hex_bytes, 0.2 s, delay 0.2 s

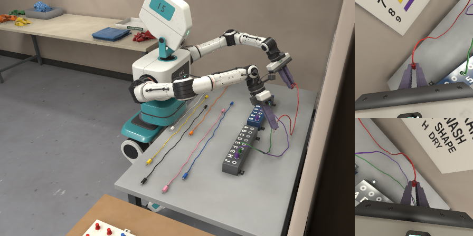R 405 760 1164, 43 85 -31, 12 -40 -91, 13. L 601 755 1560, 54 82 -19, -79 41 -46, 13. Base. Camera 923, -1 52 85, 100 2 0

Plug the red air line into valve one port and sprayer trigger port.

7AA70473780E8AD9C0F3574985674082789C64AFFF800800800
